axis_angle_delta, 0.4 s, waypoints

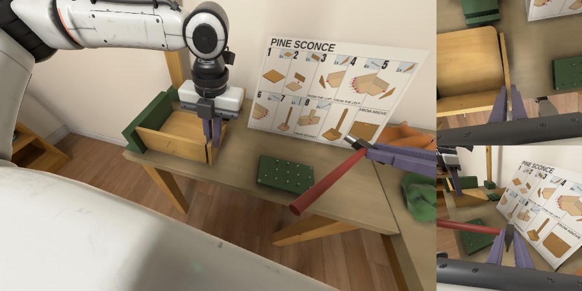R 453 -253 139, 51 70 -50, 81 -59 0, 21. L 390 132 88, 0 0 -100, 5 -100 0, 10. Base. Head 20 52. Camera 141 25 416, 58 21 -79, 34 -94 0

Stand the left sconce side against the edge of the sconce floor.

right position: 0.0 0.1 0.1; rotation: 0.67 0.74 -0.05 0.4; gripper: 0.0
left position: 0.1 0.5 -0.7; rotation: 0.22 -0.30 -0.93 0.2; gripper: 0.0
base: 0.0 0.0 0.0
head: -0.1 0.0
